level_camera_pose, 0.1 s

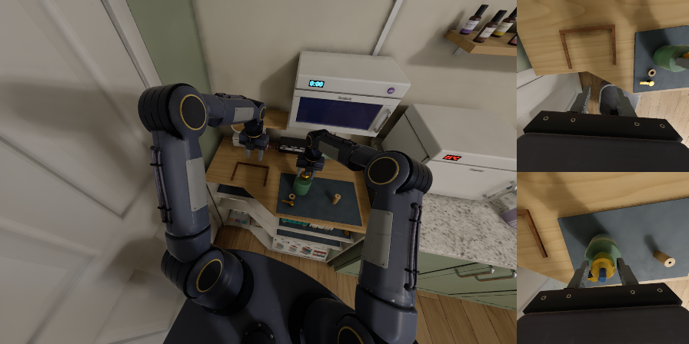R 223 656 494, 0 100 0, 97 0 -22, 51. L -18 554 521, 0 100 0, 93 0 -37, 46. Base. Camera 787, 0 79 62, 100 0 0
R556664373500600500597500478051 L496638380500600500593500463046 B500500500

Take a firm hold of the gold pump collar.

R556664373500600500598500521051
